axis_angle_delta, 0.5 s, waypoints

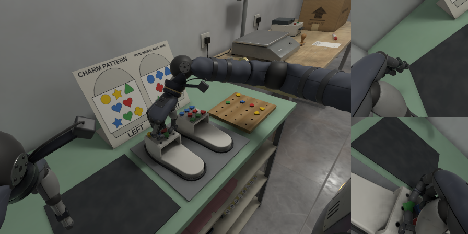R 553 41 84, 0 3 -100, -1 100 3, 9, tips 17 30 106, 18 63 108, 7 45 65, -10 42 58, -22 40 53. L 482 356 174, 0 0 -100, -100 -2 0, 96, tips 15 12 123, 21 -103 125, 4 -106 126, -13 -107 121, -28 -104 102. Camera 158 303 491, 64 -50 -58, -67 -74 -10

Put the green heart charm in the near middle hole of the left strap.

right position: 0.0 0.0 -0.9; gripper: 0.6; thumb: 0.0 0.1 -0.1; index: 0.1 -0.4 -0.1; middle: 0.0 0.0 0.0; ring: 0.0 -0.1 0.1; little: 0.0 0.0 0.0
left position: 0.0 0.0 0.0; thumb: 0.0 -0.1 0.0; index: 0.0 -0.1 0.0; middle: 0.0 0.0 0.0; ring: 0.0 0.0 0.0; little: 0.0 0.0 0.0
